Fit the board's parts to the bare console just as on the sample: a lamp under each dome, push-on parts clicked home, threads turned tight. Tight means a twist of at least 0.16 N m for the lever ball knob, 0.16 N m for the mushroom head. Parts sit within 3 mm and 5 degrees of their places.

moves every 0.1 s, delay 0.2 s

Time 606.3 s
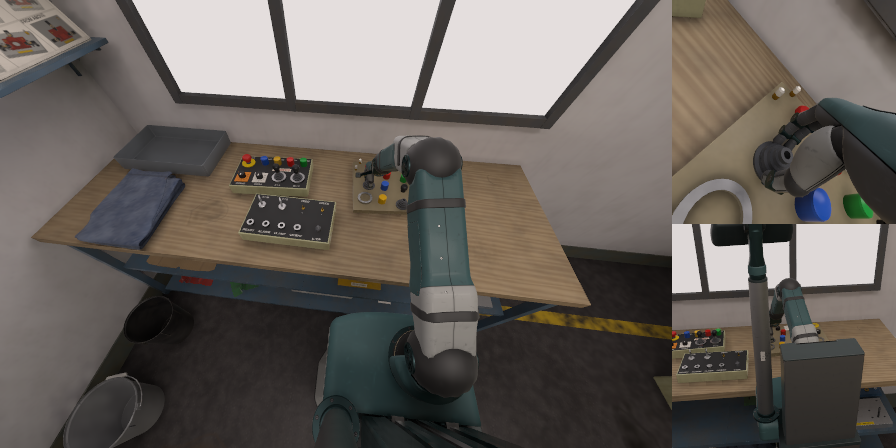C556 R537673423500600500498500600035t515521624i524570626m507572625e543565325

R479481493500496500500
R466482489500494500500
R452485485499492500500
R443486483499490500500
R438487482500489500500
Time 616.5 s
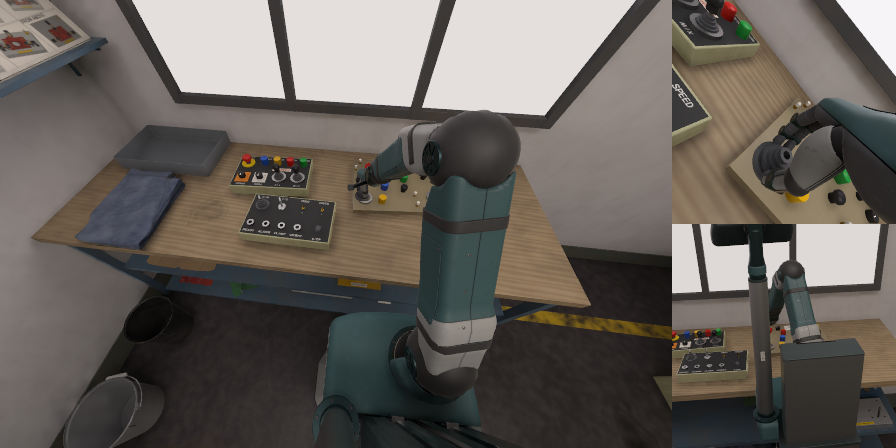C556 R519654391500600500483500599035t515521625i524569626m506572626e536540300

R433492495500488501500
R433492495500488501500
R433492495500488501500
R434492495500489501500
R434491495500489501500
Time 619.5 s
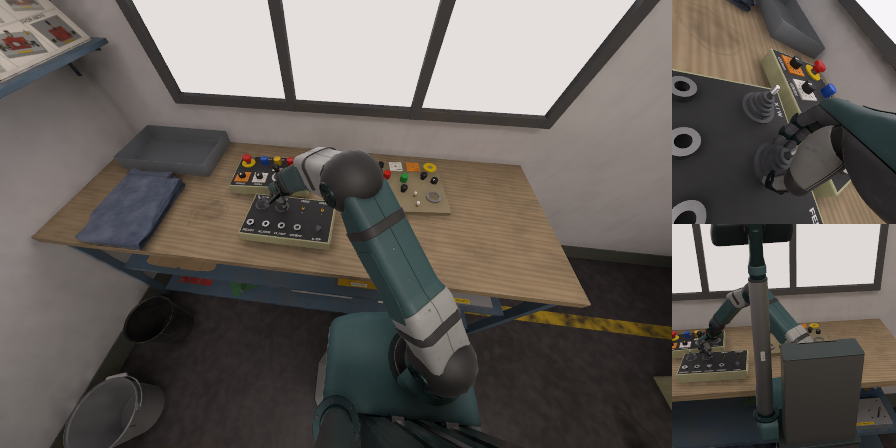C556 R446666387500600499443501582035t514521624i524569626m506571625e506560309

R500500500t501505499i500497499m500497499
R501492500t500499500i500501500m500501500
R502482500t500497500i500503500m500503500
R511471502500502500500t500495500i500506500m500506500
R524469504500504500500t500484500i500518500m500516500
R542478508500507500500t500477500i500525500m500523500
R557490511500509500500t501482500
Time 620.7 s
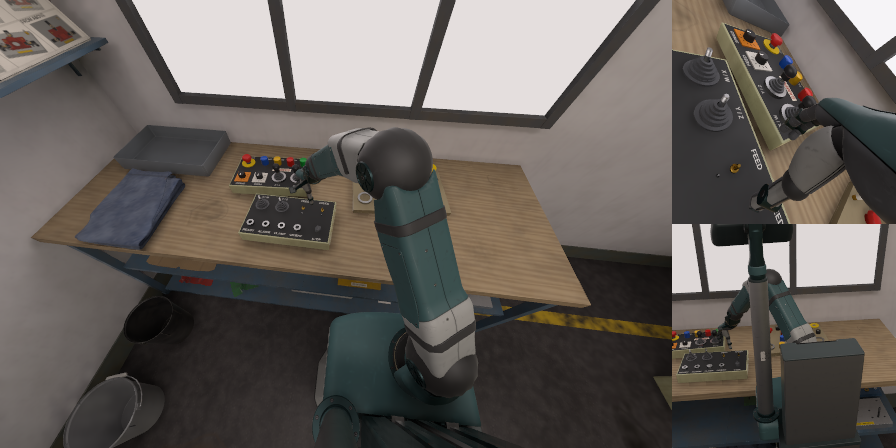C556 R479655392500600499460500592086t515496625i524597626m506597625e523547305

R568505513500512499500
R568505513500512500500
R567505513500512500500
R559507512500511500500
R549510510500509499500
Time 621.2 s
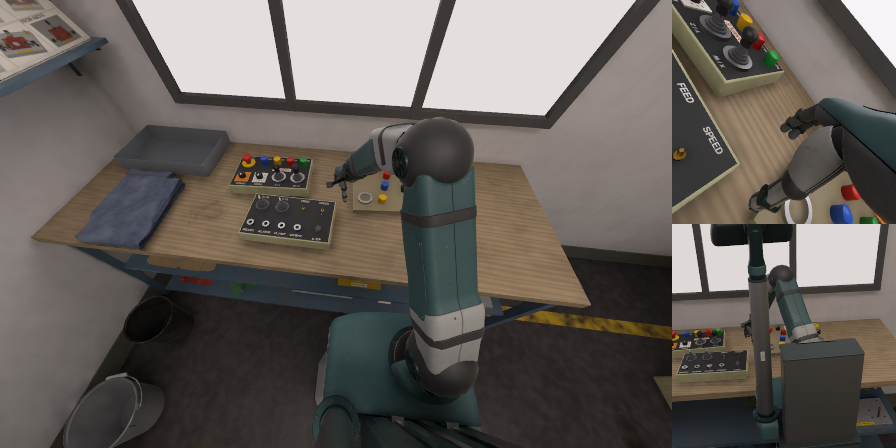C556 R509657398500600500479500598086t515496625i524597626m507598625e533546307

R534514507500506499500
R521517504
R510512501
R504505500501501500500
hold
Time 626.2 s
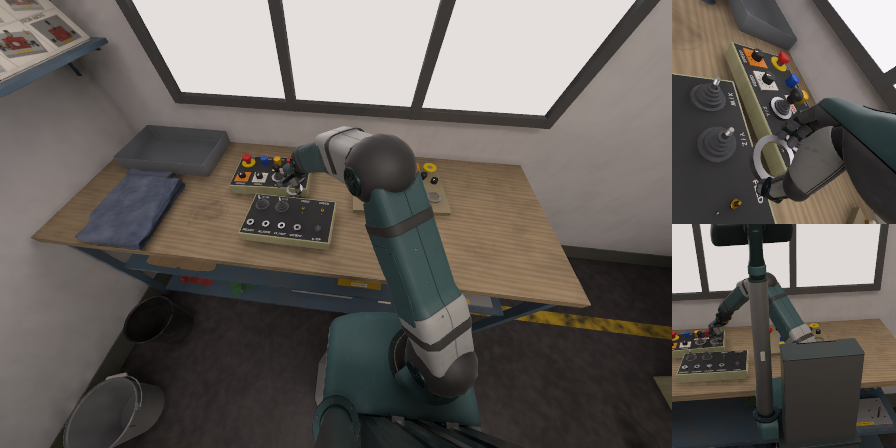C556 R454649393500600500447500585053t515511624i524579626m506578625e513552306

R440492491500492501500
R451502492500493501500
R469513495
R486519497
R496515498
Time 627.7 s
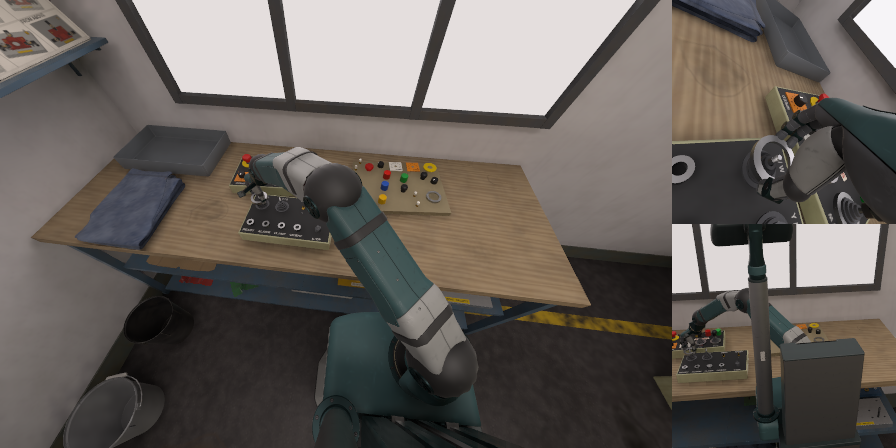C556 R426659390498600499438500579053t515511624i524579626m506578625e498567309

R501511500
R500508500
R500508500
R500509500
R501509500
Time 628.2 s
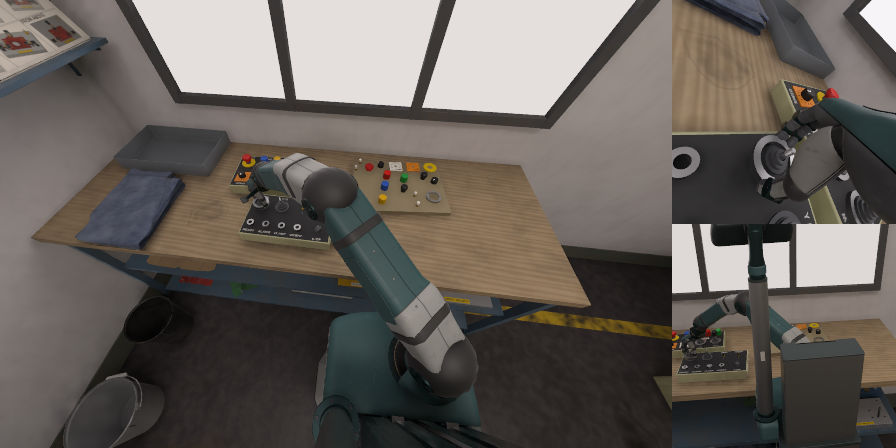C556 R426665390498600499438500579053t515511624i524579626m506578625e497570310

R501507500
R500504500
hold
hold
Rt502521497i498489498m501491498
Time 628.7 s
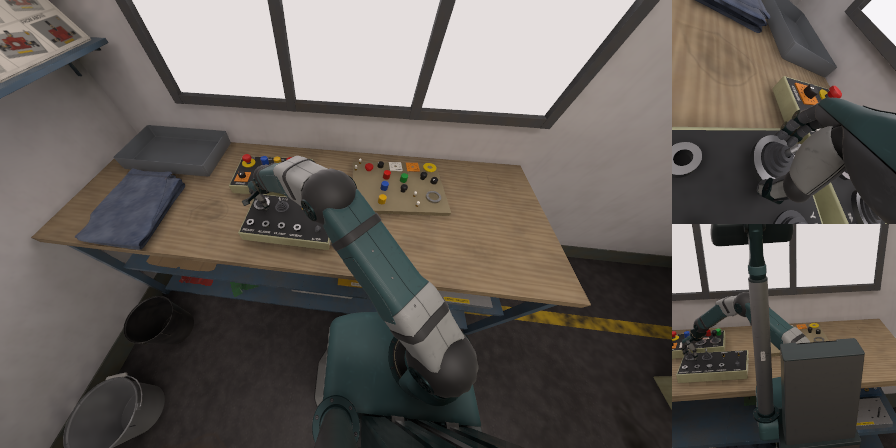C556 R426667390498600499438500579053t514510624i524579626m506578625e497571311

R500500499t501507500i499496500m500497500
R500498499t500499500i500501500m500501500
R500495499t500497500i500503500m500503500
R500491499500498499500t500495500i500505500m500504500
R500488498501497498500t501494500i500509500m500508500
R500492498t501497500i500507500m500506500
Rt501500500i500503500
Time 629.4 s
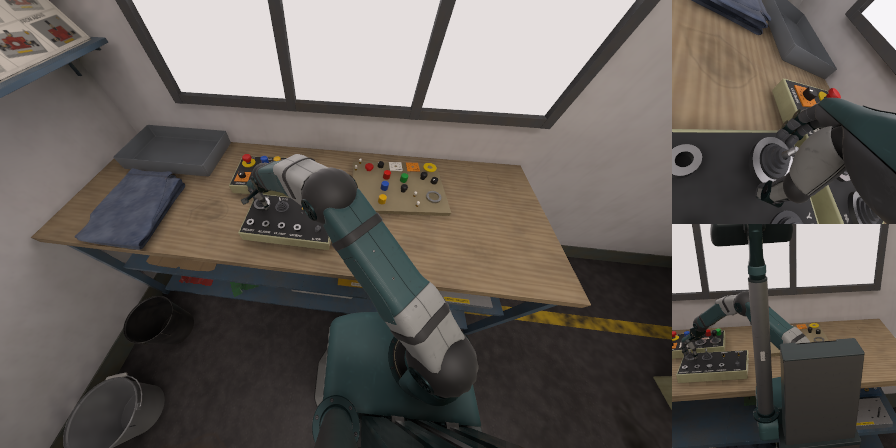C556 R426664390499600499437500578062t514506624i524583626m506583625e497570310

hold
hold
R501500499499500499500t501513500i500490499m500488500
hold
R501501499499500499500t500512500i500489500m500489500
R500501500t500502500i500499500m500499500
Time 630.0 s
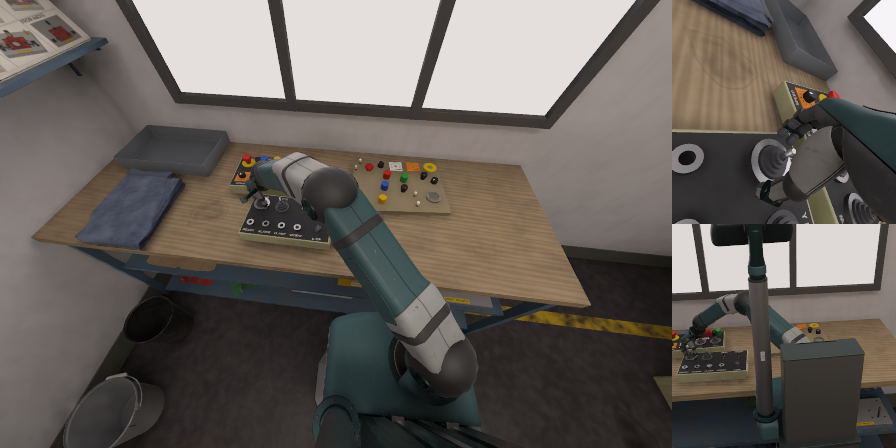C556 R427663389501600499436502577051t515514624i524581625m506579625e497569310

R500501500t500506499i499497500m500498499
R500501500t500499500i500499500m500499500
R500501500t500504500i500496500m500496500
R500502500t500500501i500498500m500499500
R500502500t500504500i500498500m500499500
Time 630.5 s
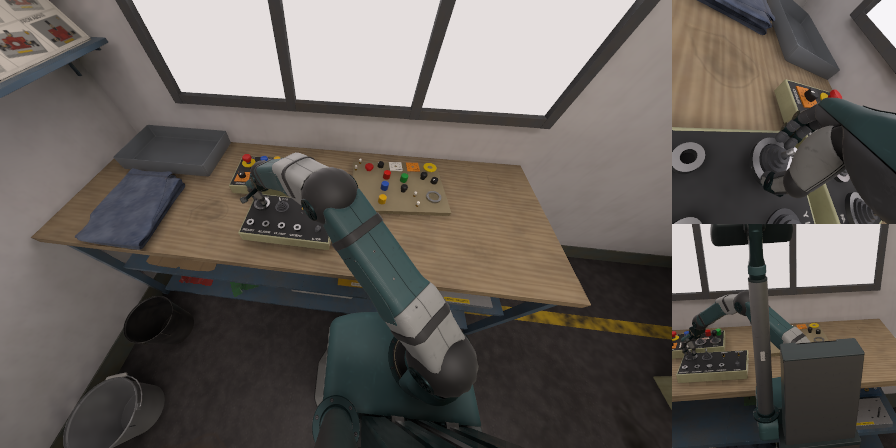C556 R427664389501600498436502577042t515519624i524576625m506575625e497569310

R501503500t500499500m500501500
R501506500
R501510500
R501513500m501501501
R501516499m501502501
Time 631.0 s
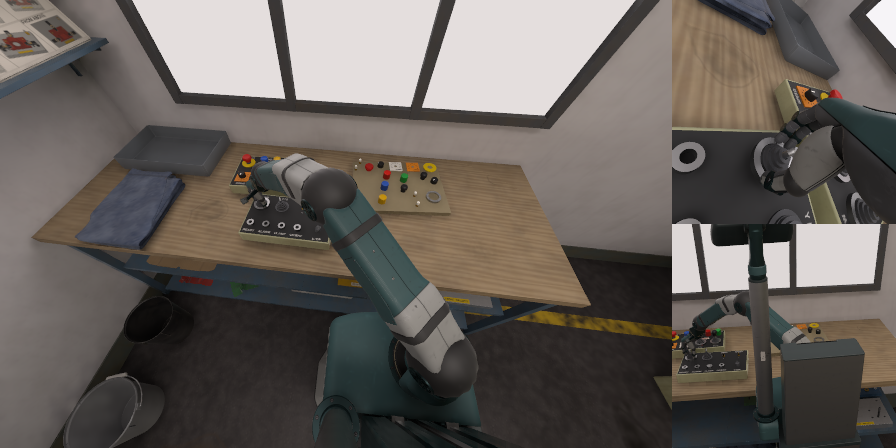C556 R426665389501600499436501577039t515519624i524574625m506573625e497570311

R501520499i500501501
R502523499
R502524498t500501500m501505502
R502523498i500503501
R502515498t500502500m501506502
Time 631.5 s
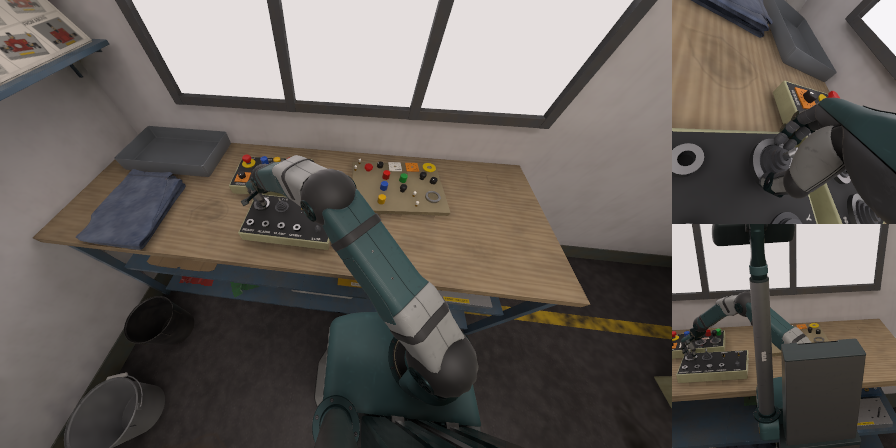C556 R425665390498600501436498577039t515518624i524572625m506572624e496571312

R502508499i500504501
R502503499i500504502m500506503
R502501499
R501501500m500506502
hold
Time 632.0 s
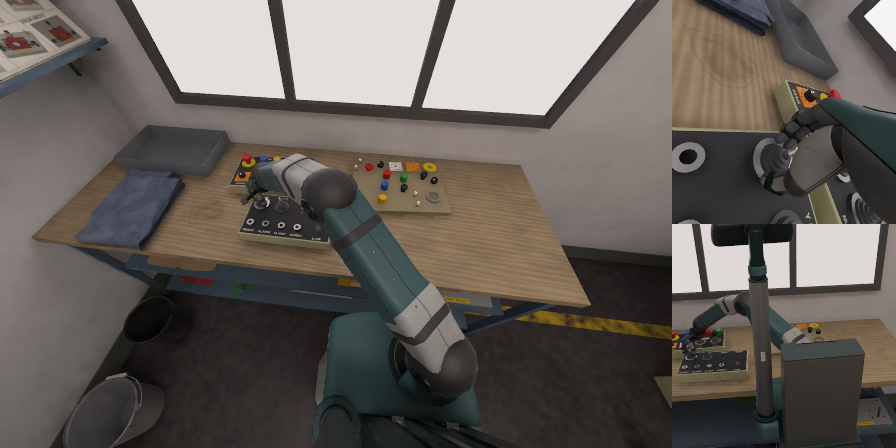C556 R426664389500600499436501577040t515520624i524575626m506575626e497569310

R500502500
hold
R500500500t500495500i500505499m500509500
R501492500t500483500i499519498m500522498
R504481501t500477500i499523498m500531497
R515473501500502500500t500482500i500515500m500516499
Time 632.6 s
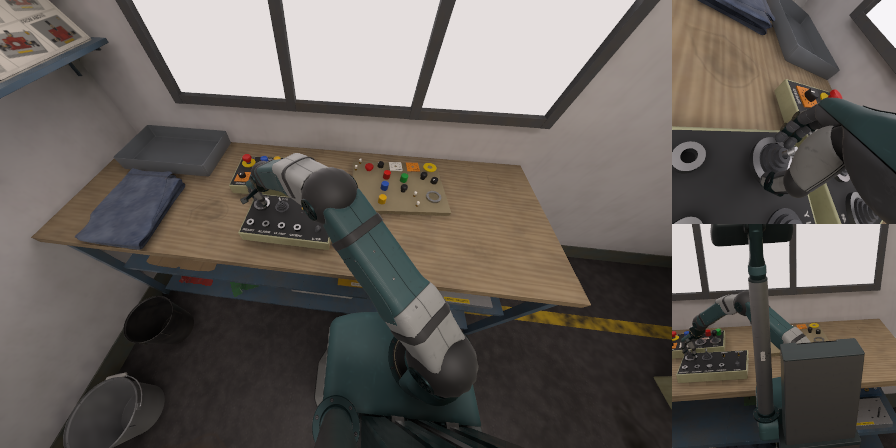C556 R427664389501600498436502577048t515517624i524579626m506581626e497569310

R530474502500504500500m500502500
R549483504500506500500
R562493506500509500500i500499500m500496501
R569500507500510500500m500498500
R570502507500511500500m500499500
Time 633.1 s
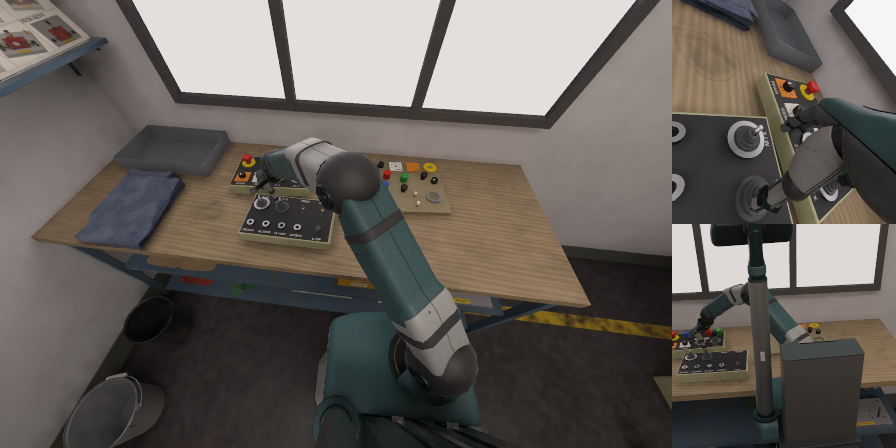C556 R445653390501600499443501582087t515496624i524598626m506598625e508556307

R571503507499511499500
R571503507499511499500
R571503507500512499500
R571502507500512500500
R572502507500513500500
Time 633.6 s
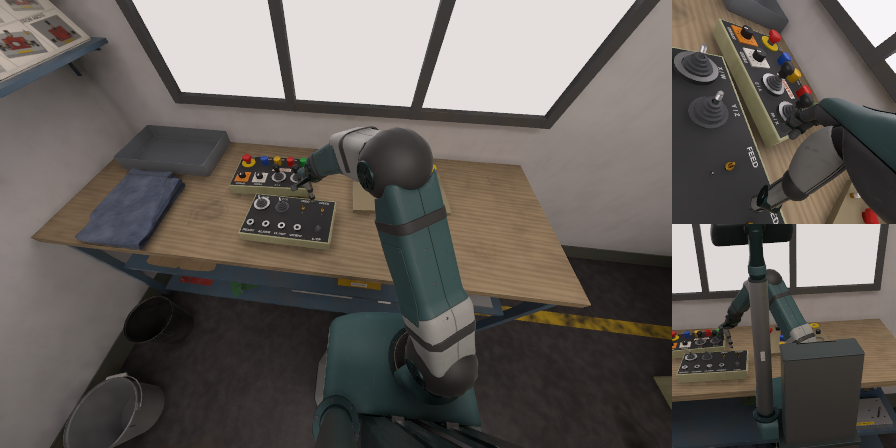C556 R477654393500600498459502591086t515496624i524597626m506597625e520548305

R572503507500513500500
R572503508500513499500
R572503508500513499500
R572502507500513499500
R572503506500514500500
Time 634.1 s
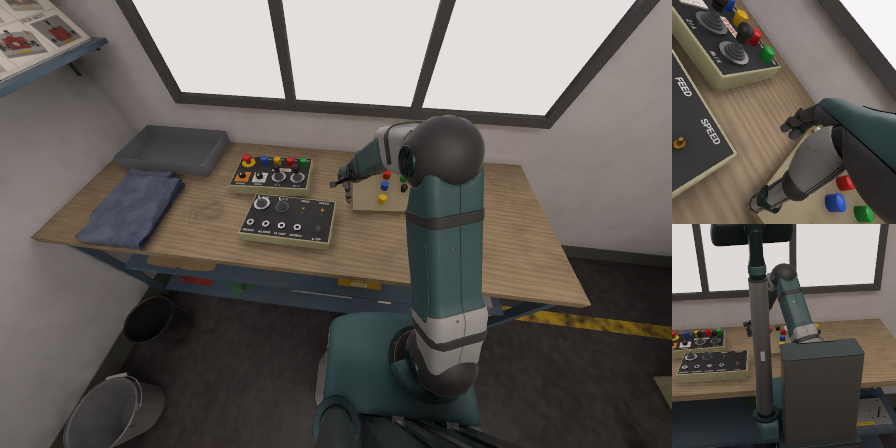C556 R516656396500600499483501599086t515496624i524597626m506597625e536544305

R572502507500514500500
R573503507500513499500
R573503507501513499500
R572503506501513499500
R572502506500513500500
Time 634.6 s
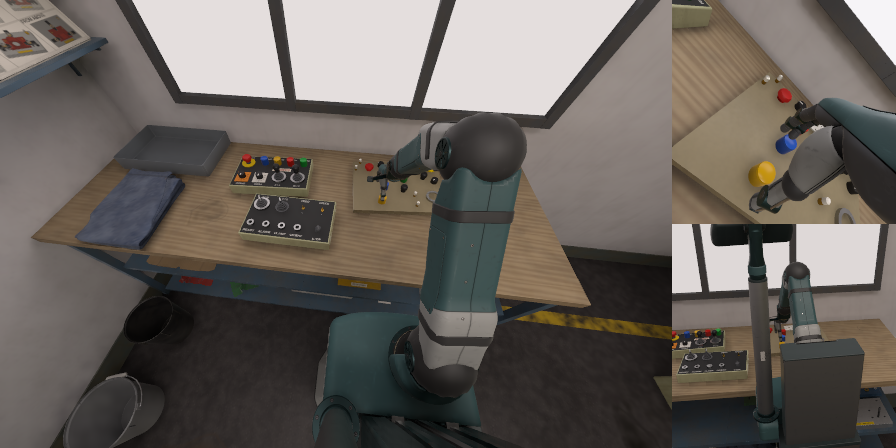C556 R552657399500600499508501600086t515496624i524597626m506597625e549544306

R572502506500513500500
R573503506500513500500
R571503506501512499500
R563505505501510499500
R552508504500508499500
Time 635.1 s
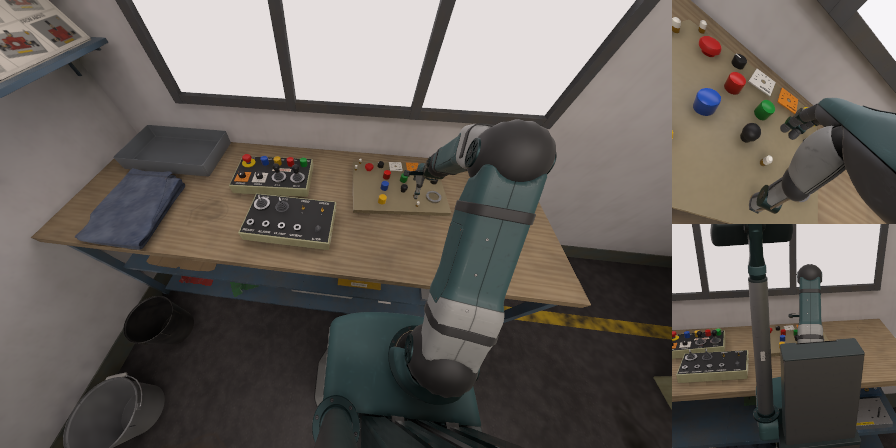C556 R588659402499600499531501595086t515496624i524597626m506597625e563549309

R536513502500505499500
R521516501501503499500
R510511500
hold
R501500500500500500500
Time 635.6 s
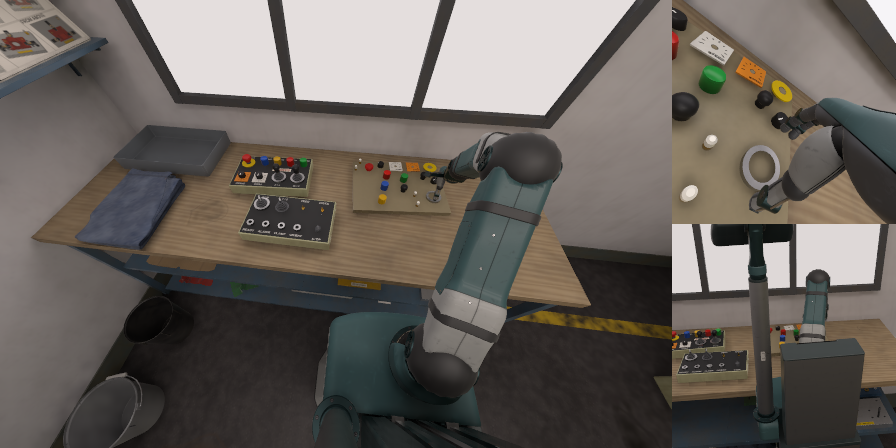C556 R604665403500600500539500592086t515496624i524597626m506597625e570556313

hold
hold
R500510499t500505500i500496500m500495500
R499519499
R499523500i500496500m500495500
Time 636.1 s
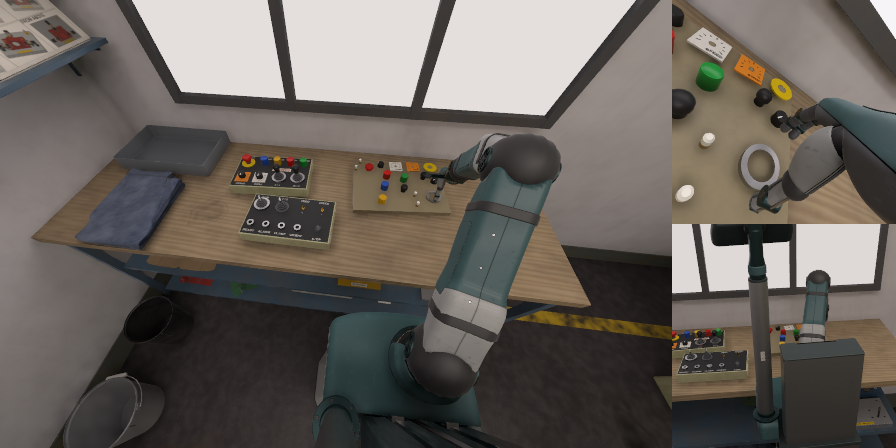C556 R604666403500600500539500592084t515497625i524596626m506596625e571556313

R500519501t500504500i500496500m500495500
R500513500t500504500i500496500m500495500
R500507500t500504500i500496500m500495500
Rt500504500i500496500m500495500
Rt500504500i500496500m500495500
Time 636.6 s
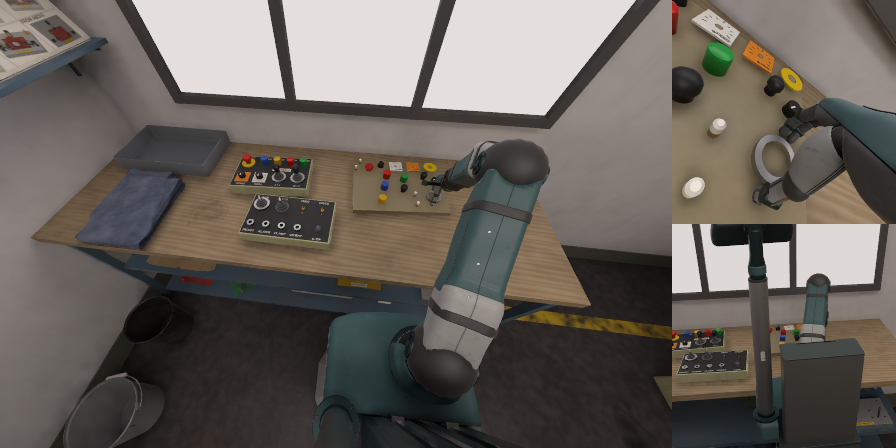C556 R604674403500600500539500592071t515504624i523590626m506589625e572560316

R500501499t500504500i500496500m500495500
Rt500504500i500496500m500495500
Rt500504500i500496500m500495500
Rt500504500i500495500m500495500
Rt500504500i500495500m500495500
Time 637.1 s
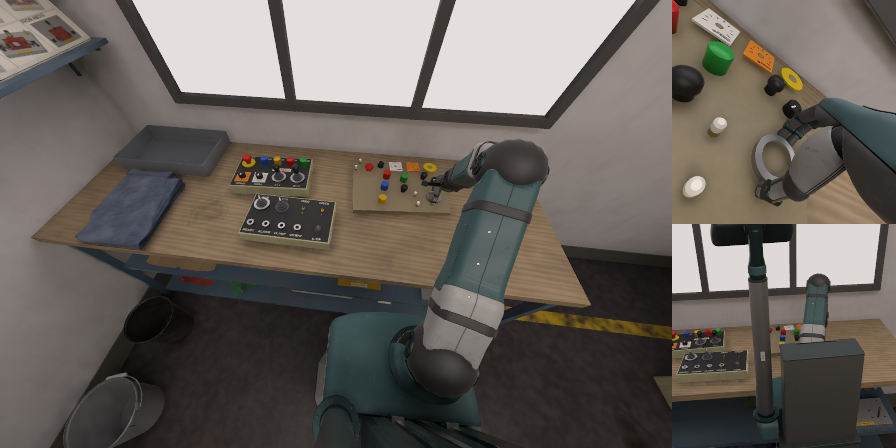C556 R604674403500600500539500592059t515509624i523584625m506582625e572561316

Rt500499500i500495500m500501500
Rt500501500i501500500m500499500
Rt500511499i500496499m500495499
Rt501522498i499491499m500490498
Rt502528495i499487498m500487497
R500500500t502527496
R499491500t502528495i499486498m500486497
R495481500500499500500i498485498
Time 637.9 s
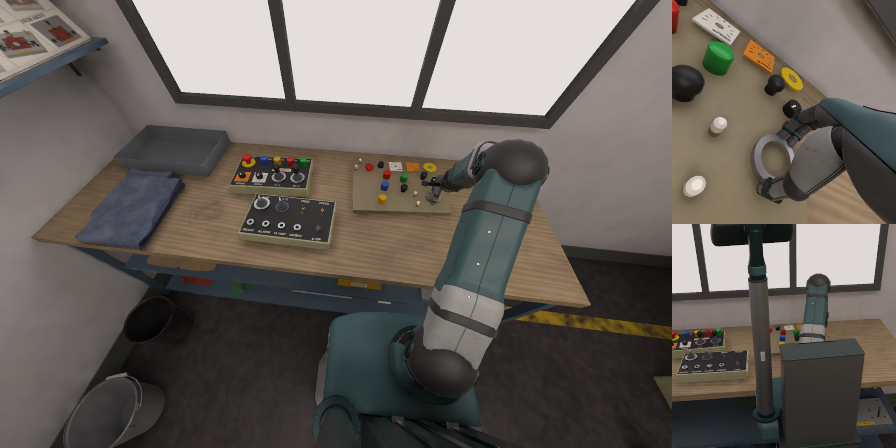C556 R604674403500600500539500592054t515511624i524580625m506580625e572561316

R482475498500497500500
R467476496500495500500
R451482495500492500500
R440487494500490500500
R434490493500489500500
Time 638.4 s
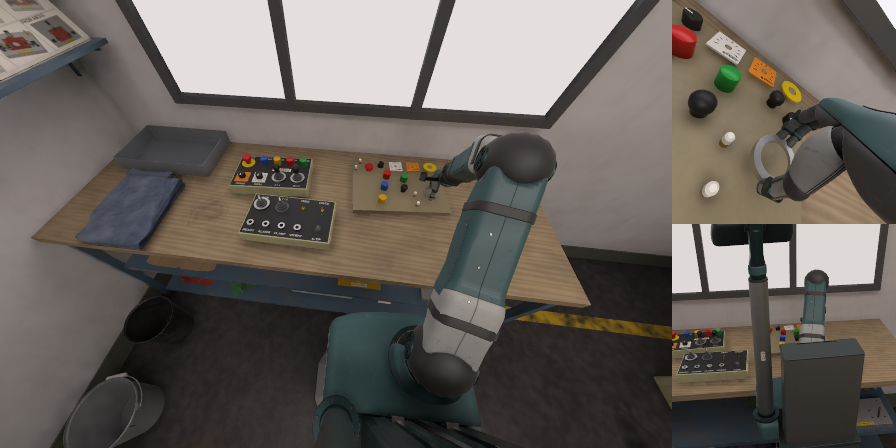C556 R595665402500600500534500594053t515511624i524580625m506579625e565552311

R432491493499488500500
R432492493499488500500
R432492493500488501500
R431492493500487501500
R430492493500487500500
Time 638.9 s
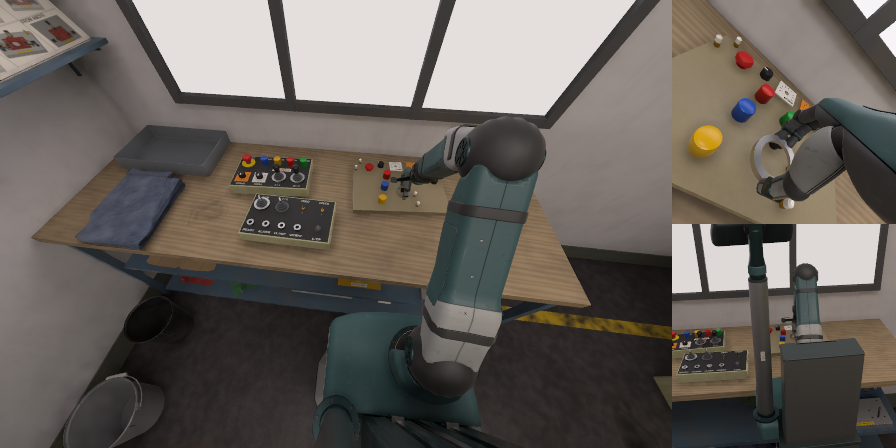C556 R562660399500600500514500599053t515511624i524580625m506579625e551545307

R430492493500487500500
R431492493500487501500
R431492493499487500500
R431492492499487500500
R431491492500487500500
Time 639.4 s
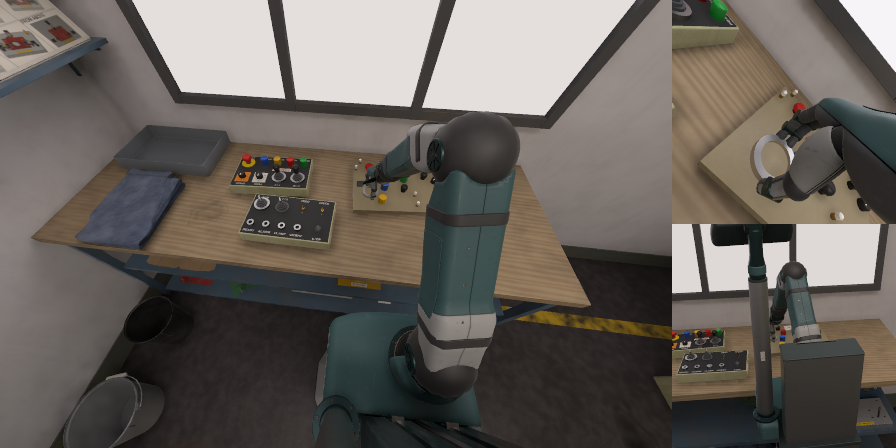C556 R528656395500600500490500600053t515511624i524580625m506579625e539542303

R430491492500487501500
R430492492500487501500
R431492492500487501500
R431492492500488500500
R431492492500488501500
